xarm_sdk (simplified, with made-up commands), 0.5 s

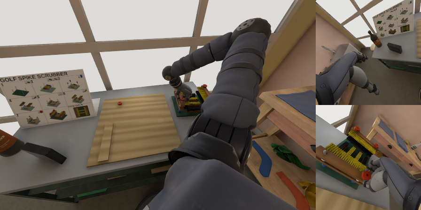R 294 -578 145, 0 0 -100, -73 -68 0, 23, tips 14 27 124, 24 67 125, 6 64 124, -10 43 56, -22 42 51. L 401 303 462, 0 0 -100, -100 0 0, 96, tips 15 12 123, 21 -106 124, 4 -106 125, -13 -107 122, -28 -104 102. Base. Head -52 44. Camera 100 -65 604, 44 -57 -70, -79 -61 0
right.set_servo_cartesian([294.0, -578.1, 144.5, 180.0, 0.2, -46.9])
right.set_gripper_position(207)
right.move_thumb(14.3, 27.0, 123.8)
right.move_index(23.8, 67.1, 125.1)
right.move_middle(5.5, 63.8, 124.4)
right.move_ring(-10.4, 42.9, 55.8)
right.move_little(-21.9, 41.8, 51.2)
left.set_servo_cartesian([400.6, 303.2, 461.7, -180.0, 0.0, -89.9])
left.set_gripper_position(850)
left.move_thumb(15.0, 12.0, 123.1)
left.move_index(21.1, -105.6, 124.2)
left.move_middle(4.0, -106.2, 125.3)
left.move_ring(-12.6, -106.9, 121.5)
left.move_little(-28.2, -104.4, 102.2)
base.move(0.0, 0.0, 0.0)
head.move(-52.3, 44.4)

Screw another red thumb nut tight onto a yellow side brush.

right.set_servo_cartesian([294.1, -578.5, 138.0, 180.1, 0.2, -46.8])
right.set_gripper_position(76)
right.move_thumb(16.1, 40.8, 120.2)
right.move_index(22.6, 58.9, 123.0)
right.move_middle(5.4, 59.7, 122.8)
right.move_ring(-10.6, 43.2, 55.5)
right.move_little(-21.5, 41.7, 51.2)
